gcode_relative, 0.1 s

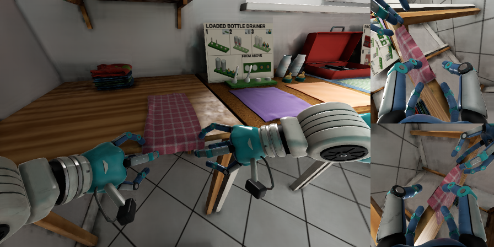R 357 -112 754, 48 67 -56, 70 9 71, 55, tips 0 -34 123, 35 0 123, 0 34 123, -34 0 123. L 368 46 753, 61 -54 -58, -71 -6 -70, 55, tips 0 34 124, 34 0 123, 0 -34 123, -34 0 123. Base. Head -11 37. Camera 162 -17 996, 78 -16 -60, -20 -98 0

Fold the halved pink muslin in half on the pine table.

T1 G91 G1 X0.5 Y3.6 Z-0.4 A-0.5 B-0.6 C0.5 S55.2
T2 G91 G1 X0.4 Y-3.3 Z0.0 A0.7 B-0.5 C-0.6 S55.1
